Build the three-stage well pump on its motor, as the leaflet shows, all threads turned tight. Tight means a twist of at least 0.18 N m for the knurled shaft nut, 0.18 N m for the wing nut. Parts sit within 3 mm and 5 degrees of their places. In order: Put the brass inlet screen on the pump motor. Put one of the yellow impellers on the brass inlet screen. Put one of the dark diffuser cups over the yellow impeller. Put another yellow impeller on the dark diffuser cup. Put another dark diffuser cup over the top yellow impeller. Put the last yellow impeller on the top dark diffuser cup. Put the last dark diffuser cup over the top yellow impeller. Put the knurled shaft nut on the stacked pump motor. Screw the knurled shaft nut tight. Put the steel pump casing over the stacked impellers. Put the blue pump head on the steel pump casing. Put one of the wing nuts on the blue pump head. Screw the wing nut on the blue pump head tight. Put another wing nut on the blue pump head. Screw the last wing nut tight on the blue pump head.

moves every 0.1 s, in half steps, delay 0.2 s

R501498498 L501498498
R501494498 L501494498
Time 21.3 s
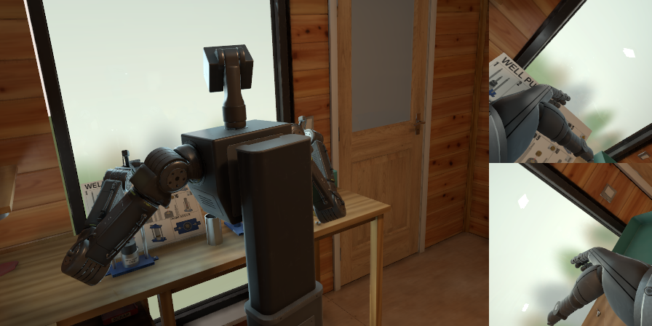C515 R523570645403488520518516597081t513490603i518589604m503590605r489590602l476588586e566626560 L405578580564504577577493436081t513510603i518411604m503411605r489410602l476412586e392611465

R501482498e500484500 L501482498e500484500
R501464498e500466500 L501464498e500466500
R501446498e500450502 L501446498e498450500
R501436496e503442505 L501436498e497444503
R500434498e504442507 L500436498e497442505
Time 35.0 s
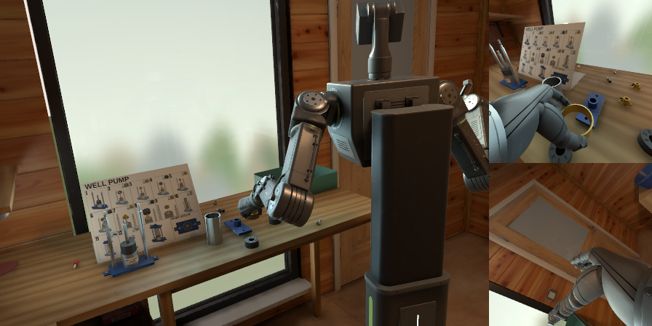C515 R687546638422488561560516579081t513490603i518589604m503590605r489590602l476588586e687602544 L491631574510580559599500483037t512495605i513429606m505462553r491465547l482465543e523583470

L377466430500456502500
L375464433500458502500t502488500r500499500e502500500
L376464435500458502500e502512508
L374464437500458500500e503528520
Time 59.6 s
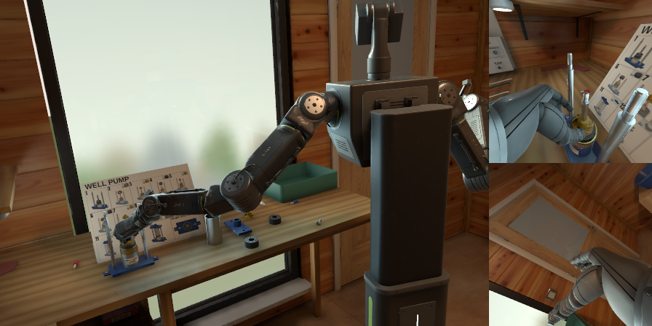C515 R687546638422488561560516579081t513490603i518589604m503590605r489590602l476588586e687602544 L393628539476578558592500538029t513489605i513432605m505464562r491465554l482467549e494581491

L605450510500524500500
L619466536500530500500
L625482553500534500500e559496445
L626492563500534500500e552496457
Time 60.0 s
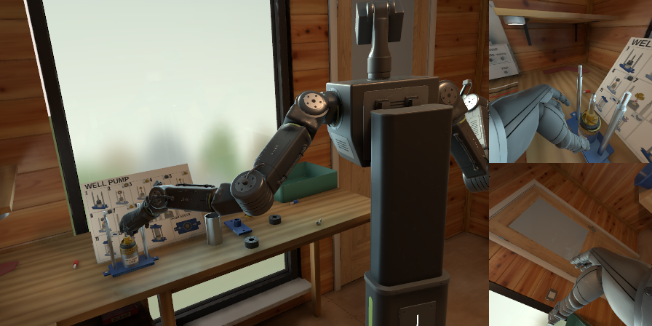C515 R687546638422488561560516579081t513490603i518589604m503590605r489590602l476588586e687602544 L406619536481578560595500530044t513500605i513422605m505464562r491466555l482467550e504580479

L625500567500534498500
L624506572501534498500
L622510574501536498500
L623512576502536500500
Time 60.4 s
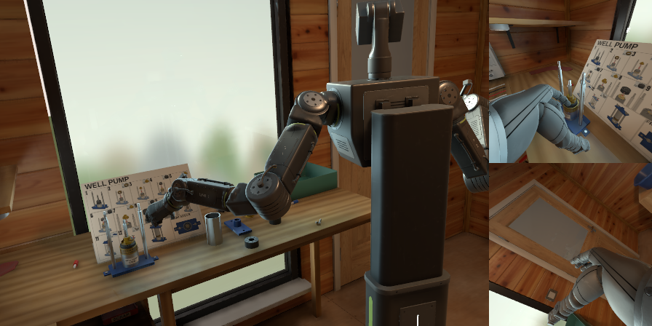C515 R687546638422488561560516579081t513490603i518589604m503590605r489590602l476588586e687602544 L426617546492578561599501513045t513500605i513422605m505464562r491466555l482467550e512580473

L621514577500536500500
L621516579500534500500e522510497
L620520581500534498500
L618522581501534498500
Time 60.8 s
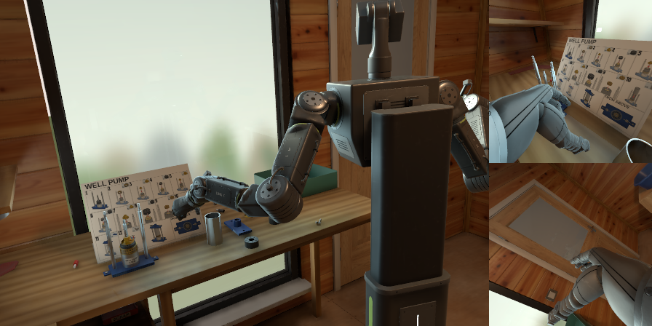C515 R687546638422488561560516579081t513490603i518589604m503590605r489590602l476588586e687602544 L446619558503579562600501494045t513500605i513422605m505464562r491466555l482467550e517582472

L616524582501534498500
L616526582501532498500
L616528584500532500500
L614530584500532500500
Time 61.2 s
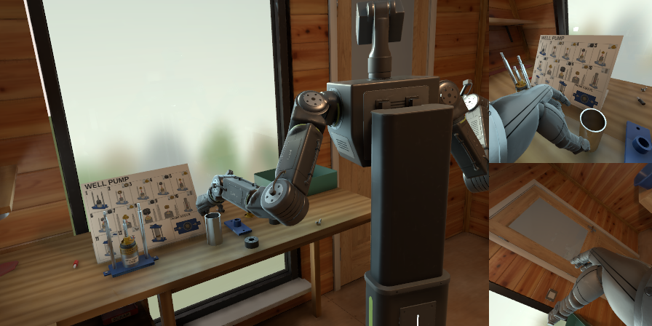C515 R687546638422488561560516579081t513490603i518589604m503590605r489590602l476588586e687602544 L463622569513579560598500478045t513500605i513422605m505464562r491466555l482467550e519584473

L614532584500532500500
L612536583500532500500e502538543
L610540583500530500500e503540549
L606546584500528498500
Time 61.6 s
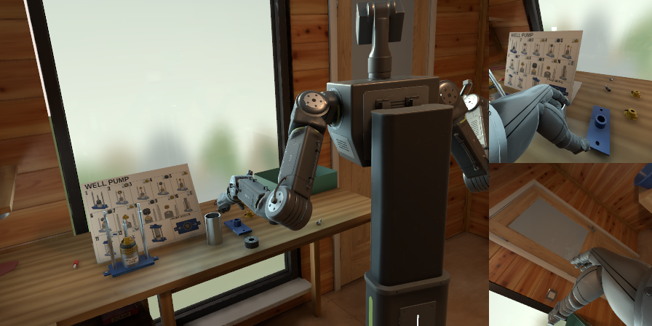C515 R687546638422488561560516579081t513490603i518589604m503590605r489590602l476588586e687602544 L482627582523579557592500462045t513500605i513422605m505464562r491466555l482467550e522591478

L603552583500526498500
L597558580500524500500
L587562572500520500500
L569560560500516500500
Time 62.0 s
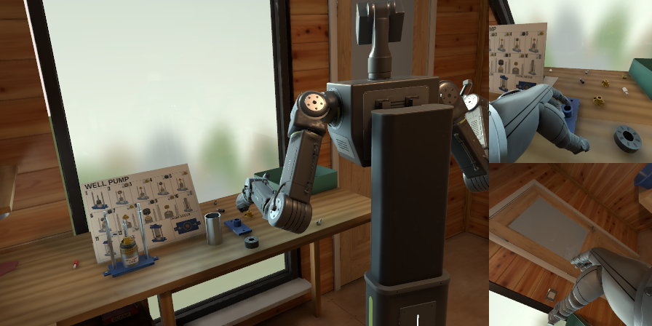C515 R687546638422488561560516579081t513490603i518589604m503590605r489590602l476588586e687602544 L501636597533579552584500446045t513500605i513421605m505464562r491466555l482467550e524600489

L549552544
L529538528
hold
hold
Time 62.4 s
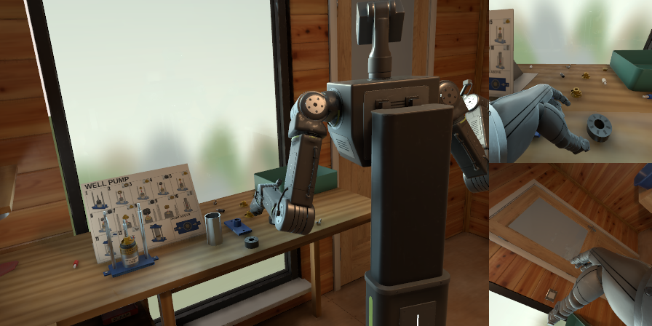C515 R687546639422488561560516579081t513490603i518589604m503590605r489590602l476588586e687602544 L512645606537579549580500440045t513500605i513421605m505464562r491466555l482467550e528605497

hold
hold
hold
hold
L498500499
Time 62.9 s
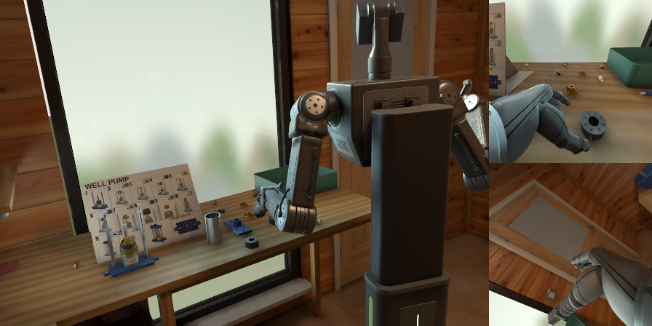C515 R687546638422488561560516579081t513490603i518589604m503590605r489590602l476588586e687602544 L513647607537579549579500439045t513500605i513421605m505464562r491466555l482467550e529605498

L498502499
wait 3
L506504507
L512512516
L520522526
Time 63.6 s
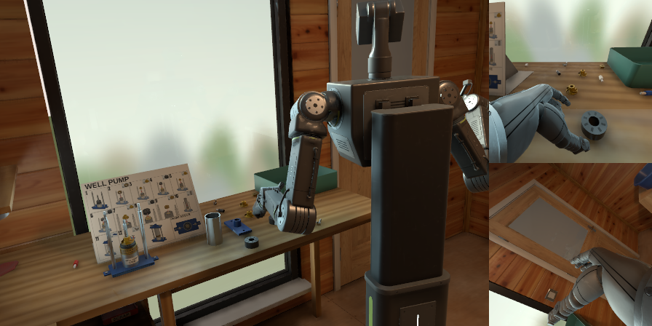C515 R687546638422488561560516579081t513490603i518589604m503590605r489590602l476588586e687602544 L513647607537579549579500439045t513500605i513421605m505464562r491466555l482467550e529605498

L524530531
L523532529
L520530526
L517524519e507508521
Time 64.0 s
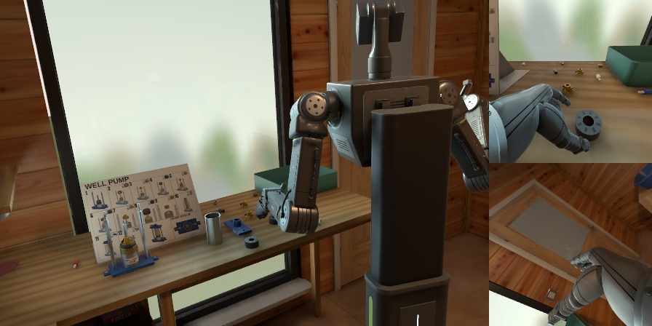C515 R687546638422488561560516579081t513490603i518589604m503590605r489590602l476588586e687602544 L516650611537579549580500439045t513500605i513421605m505464562r491466555l482467550e531607502

L511522514e498504517
L508514508e494502510
L503508503e497502505
Le499500502
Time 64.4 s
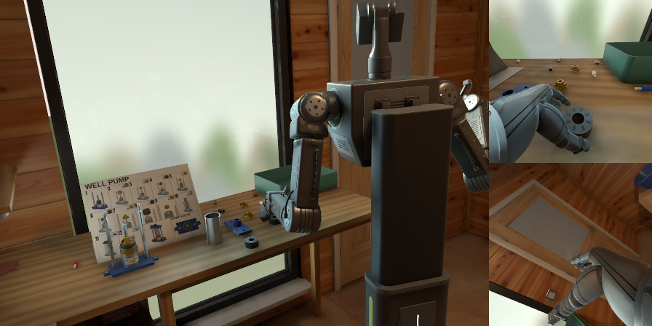C515 R687546639422488561560516579081t513490603i518589604m503590605r489590602l476588586e687602544 L519655615537579549579500439045t513500605i513421605m505464562r491466555l482467550e533609506

hold
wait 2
Lt500495500i500506500
Lt500489500i500511500
Lt500497500i500504500
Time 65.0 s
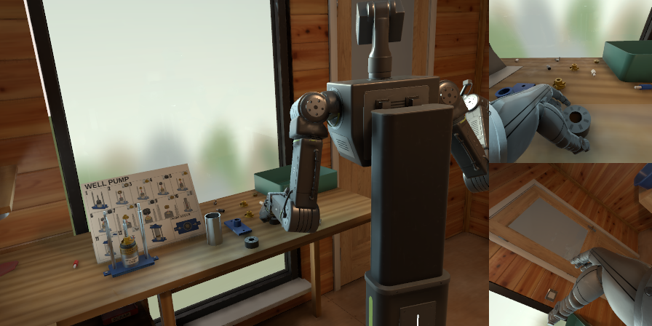C515 R687546638422488561560516579081t513490603i518589604m503590605r489590602l476588586e687602544 L520656615537579549579500439044t513500605i513422605m505464562r491466555l482467550e533609506

Lt500492500i500508500m500500498r500500498l500500498
Lt500499500i500503500m500499500r500500501l500501500
Lt500498500i500504500m500500501r500500501
Lm500500501l500500501
Lt500494500i500507500m500500499r500500499l500499499
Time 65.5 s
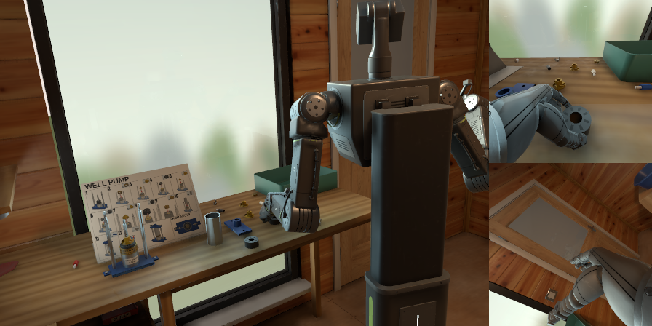C515 R687546638422488561560516579081t513490603i518589604m503590605r489590602l476588586e687602544 L520656615537579549579500439032t513492605i513431605m505463561r491466555l482467549e533609506

Lt501489499i501511499m500500497r500500497l501500498
Li501511499l501500498
L500496498t500487498i501513498m500500497l501500498
L500492498m500500497r500500498l501500498
L498480499t500487499r500500498
L497462497t501488499m500500497r500500498l500500498
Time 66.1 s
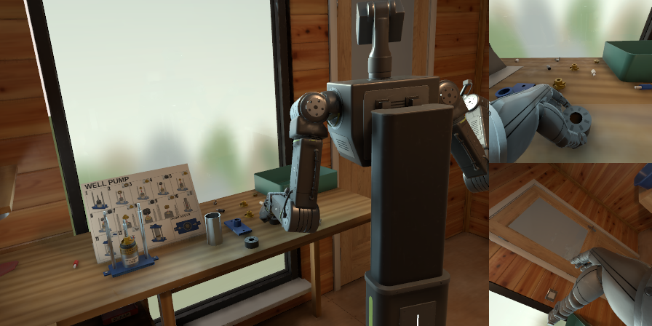C515 R687546639422488561560516579081t513490603i518589604m503590605r489590602l476588586e687602544 L520656615537579549579500439031t513491604i512433605m505463559r491466553l482467547e533609506

L490438492502498500500t501489500i501511499r500500498l500500498
L482412484500494500500t501490499i501510499m500500498r500500498
L467394473500490500500i501509499m500500498r500499498l500499498
L452386460500484500500m500500498r500499498
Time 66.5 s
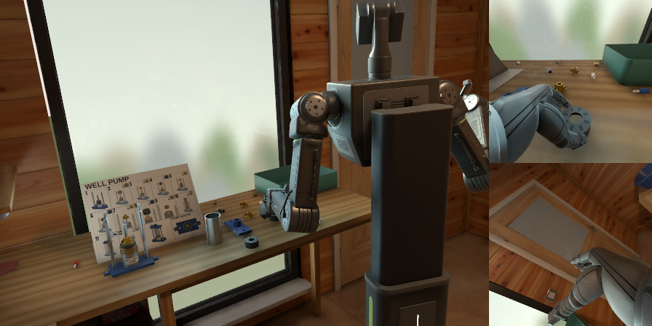C515 R687546639422488561560516579081t513490603i518589604m503590605r489590602l476588586e687602544 L519649615537579549580500440031t513492604i512433605m505463556r492466550l482467545e532608504

L434392446500478500500m500499498
L421400436502474500500t500490500r500499498l500499499
L411412428502470500500
L404422424500468500500
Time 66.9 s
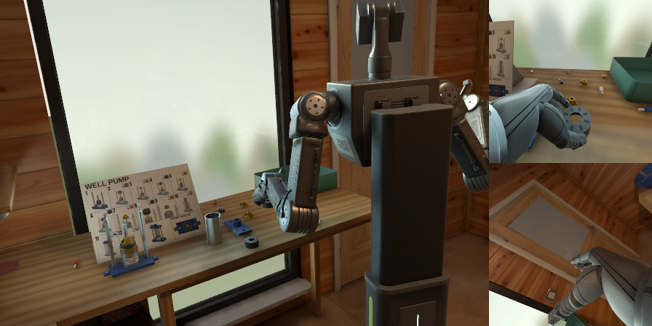C515 R687546639422488561560516579081t513490603i518589604m503590605r489590602l476588586e687602544 L510631608532579552585500448031t513492604i512433605m505463553r492465548l482466544e530605498

L399432421500466500500t500488499i501511499r500499499l500499500e486476456
L397440417500466500500t500487499i501512499e486474458
L394448416500464500500e489476460
L392454414500464500500t501487499e490478465
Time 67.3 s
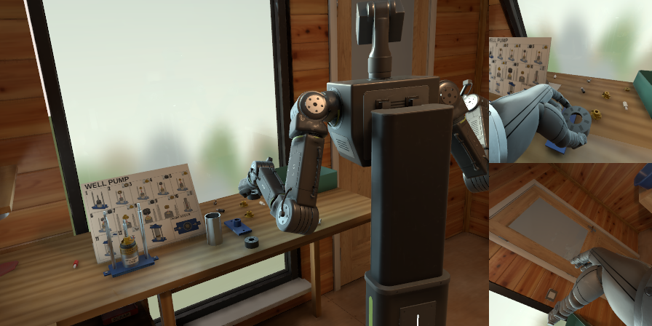C515 R687546638422488561559516579081t513490603i518589604m503590605r489590602l476588586e687602544 L495619597523579557593500463031t512491605i512433605m505462553r492464547l482465543e528602491

L390458415500462500500t501488499e491480469
L388462415500462500500t501489499e490480476
L387466413500462500500i501511498e489482480
L385470414500462502500i501511499e488486484
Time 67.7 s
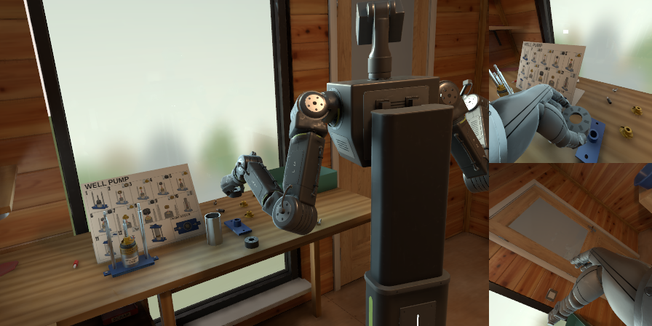C515 R687546638422488561560516579081t513490603i518589604m503590605r489590602l476588586e687602544 L477611583511579561598499482031t512491605i512433605m505462553r492464547l482465543e526598486

L385472414500460502500t501490499i501510499e483488490
L385476414500460502500
L383478414498460500500
L382480417500460500500
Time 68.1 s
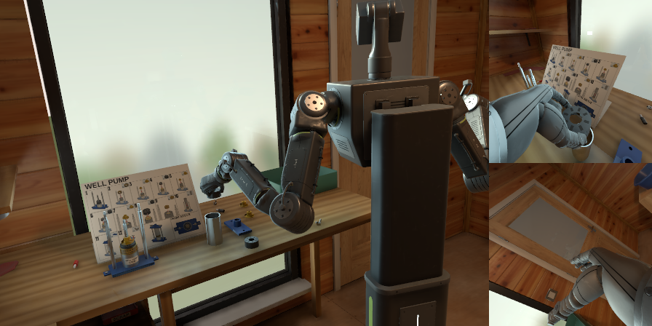C515 R687546638422488561559516579081t513490603i518589604m503590605r489590602l476588586e687602544 L461606571500579562600500500031t512491605i512433605m505462553r492464547l482465543e524596483

L380482417500460500500
L380486417500460500500e462490513
L380488419499460502500e456488514
L379490420499460502500e451488520
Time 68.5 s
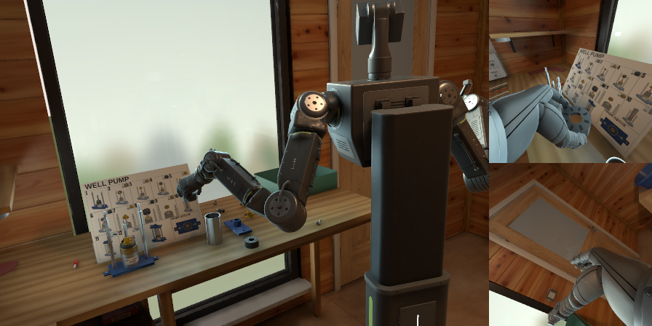C515 R687546638422488561559516579081t513490603i518589604m503590605r489590602l476588586e687602544 L440602556486579560597499524031t512491604i512433605m505462553r492464547l482465543e518594485

L377494424500460502500e447488527
L374498427500460500500e440486533
L377506438500462500500e437484539
L379514450498466500500e434482544
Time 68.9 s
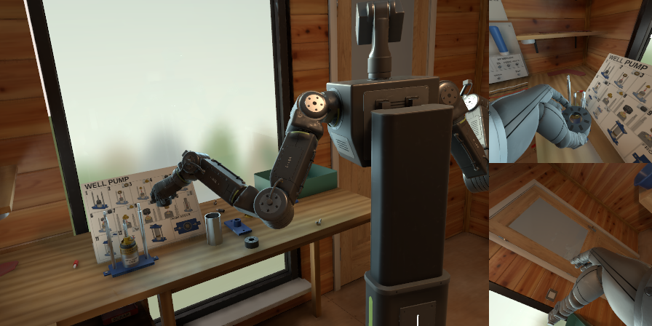C515 R687546638422488561559516579081t513490603i518589604m503590605r489590602l476588586e687602544 L422601545474579556591500542031t512491604i512433605m505462553r492464547l482465543e512592487

L398520468499472502500e443484544
L423524487500480502500
L452520499
L476514504
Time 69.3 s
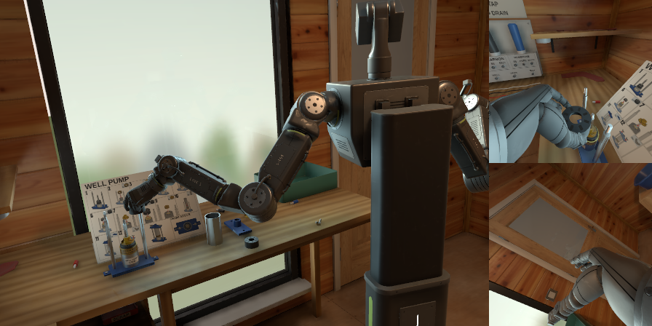C515 R687546638422488561560516579081t513490603i518589604m503590605r489590602l476588586e687602544 L401603536464579550581500559031t512491604i512433605m505462553r492464547l482465543e500589495

hold
L498502500498498500500
hold
hold
